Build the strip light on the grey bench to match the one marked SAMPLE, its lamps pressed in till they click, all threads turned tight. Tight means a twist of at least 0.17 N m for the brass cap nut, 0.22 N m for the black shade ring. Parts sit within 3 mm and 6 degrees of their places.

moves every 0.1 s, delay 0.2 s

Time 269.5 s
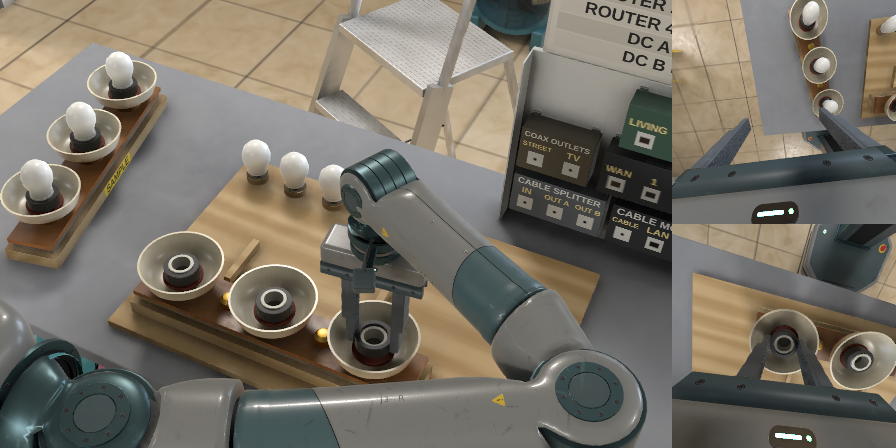C544 R509739443500600500410500544049e552677370 L350680547500600500591500458128e289617487

R499499498500576500500
R499499499500576500500
R499499499500575500500
R499499499500573500500
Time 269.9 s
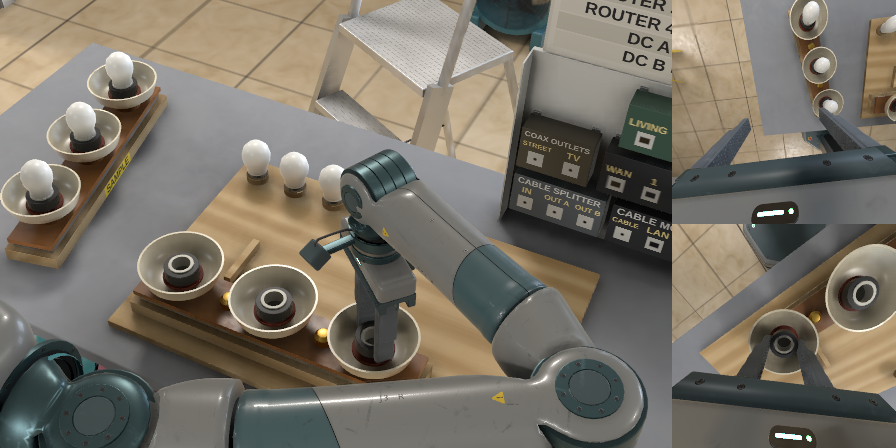C544 R509740443500600500474500597049e552676369 L350680547500600500591500458128e289617487

R499499499500556500500e500496501
R499499499500534500500
hold
hold
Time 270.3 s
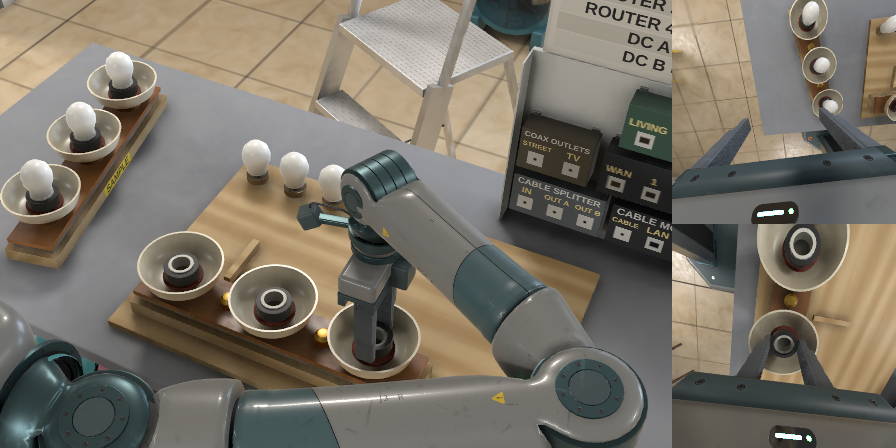C544 R509740442500600500546500589049e552676369 L350680547500600500591500458128e289617487

hold
hold
R499499499500477500510
R499499499500453500508
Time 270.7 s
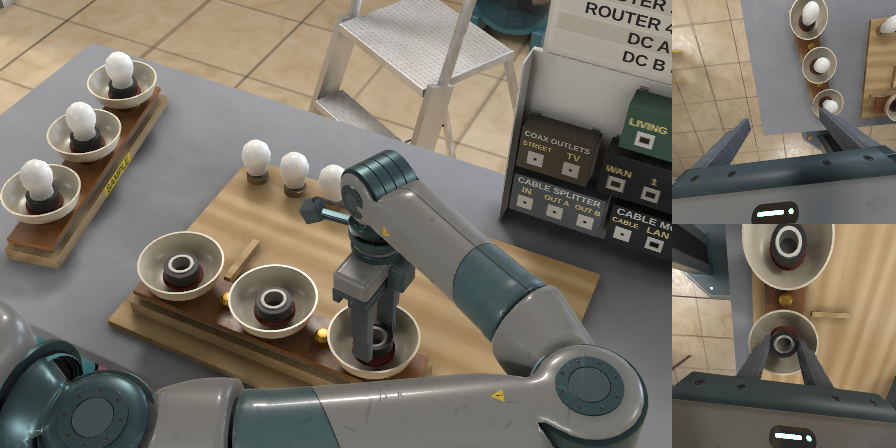C544 R509740442500600500553500585049e552675369 L350680547500600500591500458128e289617487

R499499499500434500500
R499499500500428500500
R499499500500426500500e500502503
R499499500500425500500
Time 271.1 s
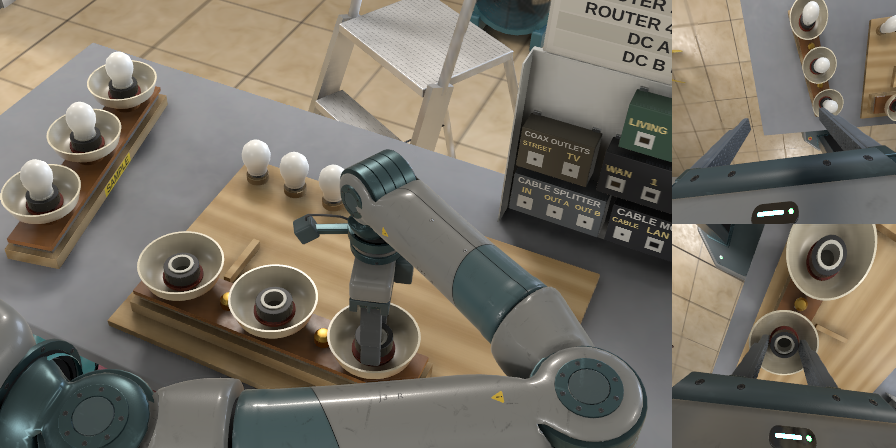C544 R509740442500600500506500600057e552676370 L350680547500600500591500458128e289617487

R499500499500425500500
R499500499500425500500e501501499
R500499499501425500500
R500499499501425501500
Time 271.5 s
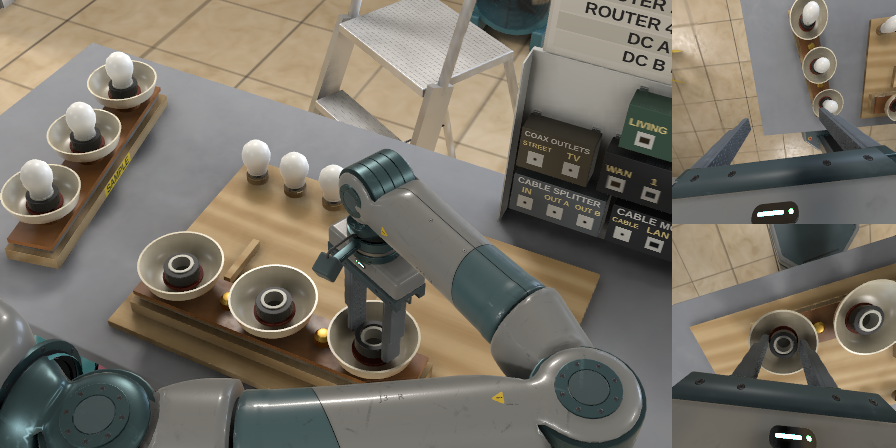C544 R509740443500600500437500578057e552677370 L350680547500600500591500458128e289617487

R500499499500425501500
R499499499500425500500e500501502
R499499499500424500500
R499499499500424500500
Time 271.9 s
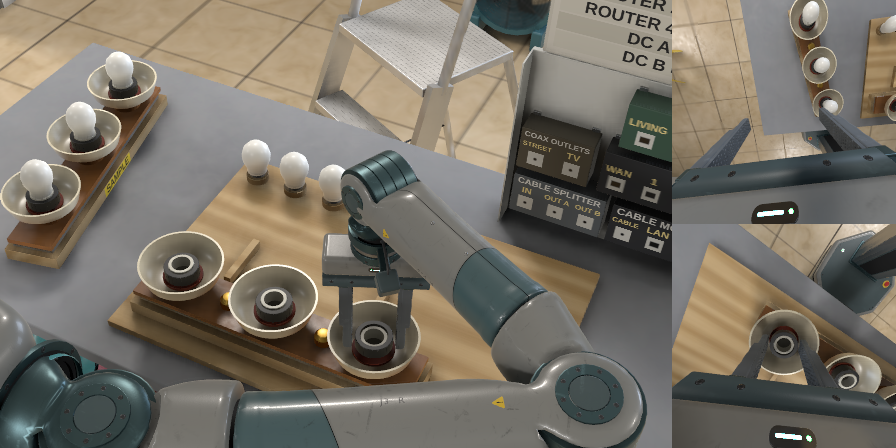C544 R509740443500600500400500494057e552678369 L350680547500600500591500458128e289617487

R499499499500425500500e500500502
R500499499500425500500
R500499499500425500500
R500499499500425500500
